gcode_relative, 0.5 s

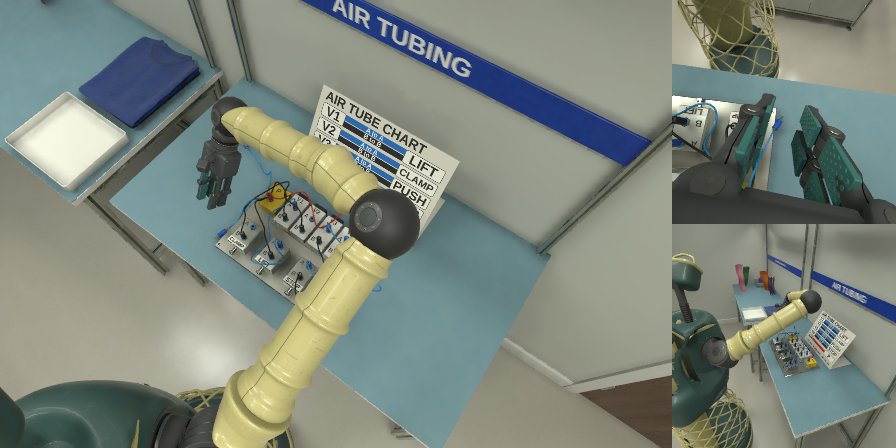R 649 -133 201, -41 35 -84, 71 71 -5, 30. Base. Camera 90 -446 1191, 43 0 -90, -1 -100 0

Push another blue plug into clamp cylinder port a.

G91 G1 X1.2 Y-0.1 Z-99.1 A8.2 B4.6 C-0.8 S30.4
